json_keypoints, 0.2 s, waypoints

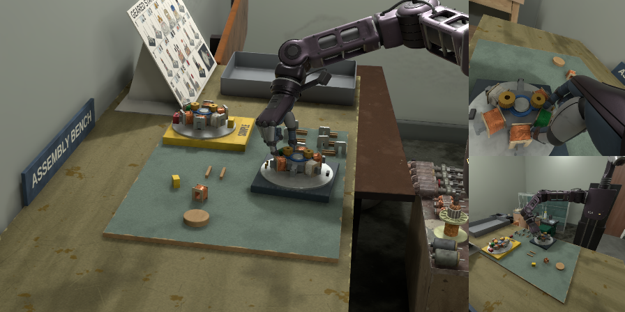R 450 -294 64, -27 18 -95, 54 84 0, 20, tips 13 16 105, 13 61 106, 6 37 55, -8 35 48, -18 34 44. Base. Camera 245 1136 734, 19 -88 -43, -97 -22 3
{"arm": {"points": [482.2, -315.3, 177.7, 438.7, -310.8, 64.1, 460.4, -277.0, 64.2], "thumb": [12.8, 16.4, 104.6], "index": [13.2, 61.3, 105.9], "middle": [5.8, 36.9, 55.0], "ring": [-8.0, 34.9, 48.1], "little": [-18.2, 34.2, 43.7]}, "base": [0.0, 0.0, 0.000]}

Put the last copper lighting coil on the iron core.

{"arm": {"points": [482.4, -315.5, 177.5, 438.9, -310.9, 64.0, 460.5, -277.4, 64.1], "thumb": [12.8, 17.4, 104.6], "index": [13.2, 61.3, 104.9], "middle": [5.8, 36.9, 60.0], "ring": [-8.0, 33.9, 51.0], "little": [-18.3, 33.6, 47.0]}, "base": [0.0, -0.1, 0.000]}
